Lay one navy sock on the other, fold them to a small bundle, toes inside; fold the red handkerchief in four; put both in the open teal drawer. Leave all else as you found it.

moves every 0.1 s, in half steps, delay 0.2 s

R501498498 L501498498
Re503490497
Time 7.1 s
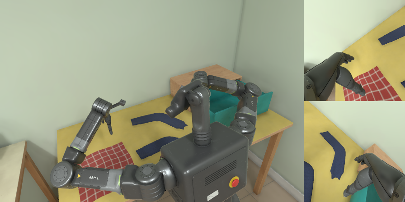C533 R533661495500600500453500588096t515488623i521606624m504606625r487607622l472604602e618643481 L422662454500600500547500412096t515512623i521394624m504394625r487393622l472396602e401650370

Re510472491
Re518462488
Re517458486
Re515460486
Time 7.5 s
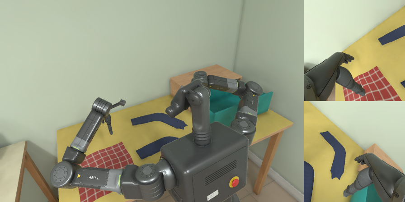C533 R533661495500600500453500588096t515488623i521606624m504606625r487607622l472604602e620639479 L422662454500600500547500412096t515512623i521394624m504394625r487393622l472396602e401650370

Re513460487
Re511460485 Le500504502
Re512458483
Re509460484
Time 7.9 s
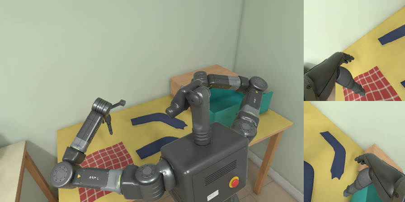C533 R533661495500600500453500588096t515488623i521606624m504606625r487607622l472604602e622631476 L422662454500600500547500412096t515512623i521394624m504394625r487393622l472396602e401651371

hold
hold
hold
hold
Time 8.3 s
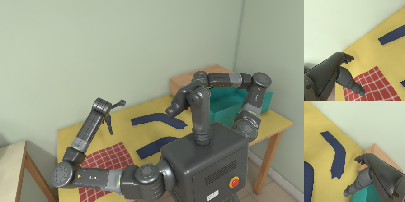C533 R533661495500600500453500588096t515488623i521606624m504606625r487607622l472604602e624626474 L422662454500600500547500412096t515512623i521394624m504394625r487393622l472396602e401651371

hold
R501484498t500503501i500497501m500497500r500497500l500498501
R500470498t500508501i500492501m500491500r500491500l500494503
R500462498t500512501i500489501m500488500r500488500l500492504
R501468498t500511500i500488500m500488500r500488500
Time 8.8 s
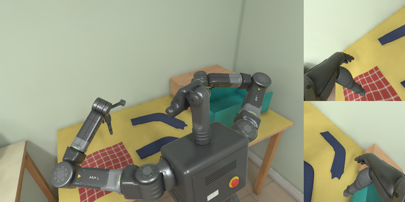C533 R533660495500600500453500588096t515490624i521604625m504604625r488604622l472603603e623625474 L422662454500600500547500412096t515512623i521394624m504394625r487393622l472396602e401651371

R502478500t500511500i500489500m500488500r500488500l501495502
Rt500512500i500489500m500488500r500488500l501493503
Rt500513500i500489500m500488500r500488500l500488503
Rt500501500i500499500m500497500r500495500l500490502
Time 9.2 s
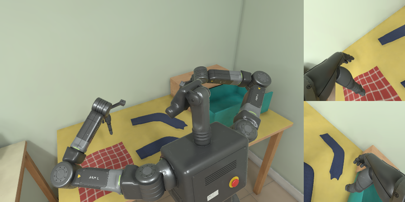C533 R533655495500600500453500588069t515505624i521588626m504588625r488588622l472595607e623624474 L422662454500600500547500412096t515512623i521394624m504394625r487393622l472396602e401651371

Rt500508500i500497500m500498500r500496500l500491500
Rt500501500i500498500m500498500l500500499
R501498498t500503500i500495500m500495500r500497500l500497500
R501496498t500502500i500498500m500499500l500497500
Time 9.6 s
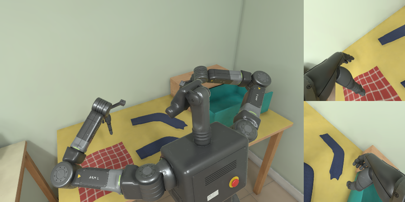C533 R533655495500600500453500588053t515514625i521581626m504581625r488580622l473581609e623624474 L422662454500600500547500412096t515512623i521394624m504394625r487393622l472396602e401651371

Rt501515498i500492499m500496499
R501496498t500501500i500498500m500498500r500499500
Rt500505500i500496500m500497500
Rt499494500i500502500m500500501
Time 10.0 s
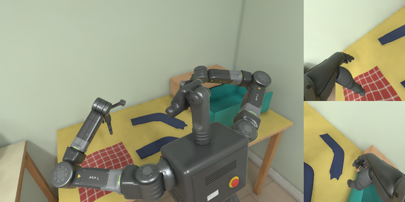C533 R533654495500600500453500588039t516522624i521575625m504577625r488577622l473579609e623624474 L422662454500600500547500412096t515512623i521394624m504394625r487393622l472396602e401651371

Rt500497500
Rm500501500 B496498495
B486493482
B472486465
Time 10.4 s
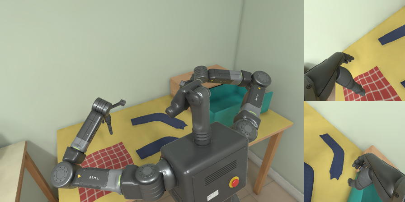C533 R534654495500600500453500588043t515518624i521576625m504576626r488577622l473579609e624624473 L422662454500600500547500412096t515512623i521394624m504394625r487393622l472396602e401651371

B460481451
B454478445
B456479447
B465483458
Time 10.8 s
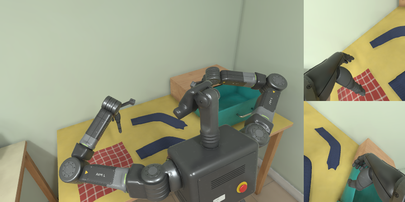C533 R554654488500600499462501592044t515518624i521576625m504577625r488577622l473579609e642624458 L439662458501600500539499408096t515512623i521394624m504394625r487393622l472396602e411651376

B479490474
hold
L488506509
hold
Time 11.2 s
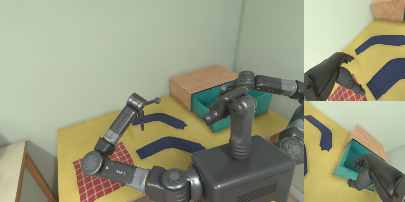C533 R585654473499600500474500597044t515518624i521576625m504577625r488577622l473579609e666623434 L467661458499600500526500403096t515512623i521394624m504394625r487393622l472396602e427651382

hold
hold
hold
hold
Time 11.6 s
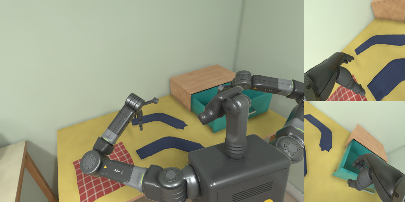C533 R582654475500600499474501597044t515518624i521576625m504577625r488577622l473579609e665624434 L464662460500600499526499404096t515512623i521394624m504394625r487393622l472396602e426651382

hold
hold
hold
hold
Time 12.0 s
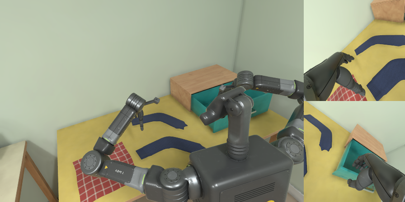C533 R583654474500600500474500597044t515518624i521576625m504577625r488577622l473579609e665624434 L465662459500600500526500404096t515512623i521394624m504394625r487393622l472396602e426651382

R476500510500492500500 L495510522t500496501i500504501m500504500r500505500l500503502
R448504524500484500500 L488524552t500490501i500510501m500510500r500510500l500507504
R420510537500476500500 L480540581t500489501i500512501m500512500r500512500l500509504
R408512544500472500500 L477546596t500487500i500512500m500512500r500512500l501509504
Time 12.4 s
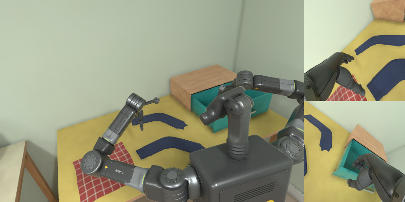C533 R580654475500600500471500596044t515518624i521576625m504577625r488577622l473579609e662623437 L464663462500600500526500404096t515510624i521397625m504396625r488396622l472397603e427652384

R400518546502470501500 L476548600t500488500i500511500m500512500r500512500l501508503
R400528546502470501500 L476548600502498501500t500488500i500511500m500512500r500512500l500509502
R403544543502472501500e428510545 L478548598t500488500i500511500m500512500r500512500l500510501
R407556542502472501500 L479544593t500496500i500501500m500501500r500505500
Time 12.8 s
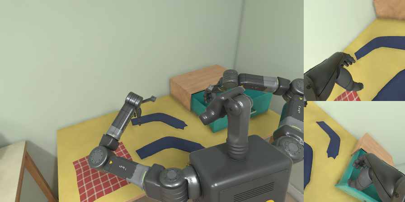C533 R562658485500600500453501588044t515518624i521576625m504577625r488577622l473579609e648623448 L459673481500600499526499404066t515493624i521414626m504412625r488413622l473409608e433656394

R414570538502474501500 L479540585t500487498i500505499m500502499r500504500l500506500e540502548
R420578537500476502500 L480536581t500499500i500504500m500504500r500503500
R426584536500478502500 L481534578t500499500m500505500
R430584533502478501500 L484536573t500499500m500500501l500501500
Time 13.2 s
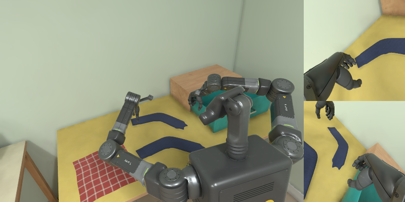C533 R543670493500600500438500578044t515518624i521576625m504577625r488577622l473579609e634628455 L455682499500600499527499404046t515481624i521421625m504419625r488421622l473419609e441657405

R432586532502478501500 L485538569t501486498i500506499m500501499
R440584526502482501500 L487540560t500501500i500500499m500501500
R463578517500488502500 L491546539i500498500m500502500
R485564506 L498548517t499508501
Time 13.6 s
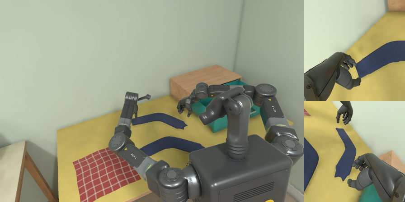C533 R529687500500600500427500568044t515518624i521576625m504577625r488577622l473579609e621638460 L451690514500600499527499404036t516475623i521427625m504422625r488423622l473421609e452657414

R498536500 L500532502
R501512498502500500500
hold
R501498498
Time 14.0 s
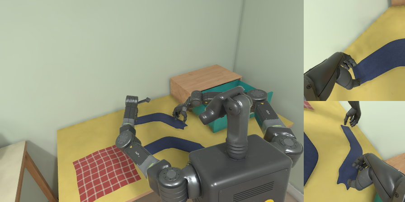C533 R525698501499600500424500565044t515518624i521576625m504577625r488577622l473579609e619643460 L450699518500600500527500404044t515483624i521423625m504424625r488423622l473421609e455659416

L501498498
hold
hold
L503494495
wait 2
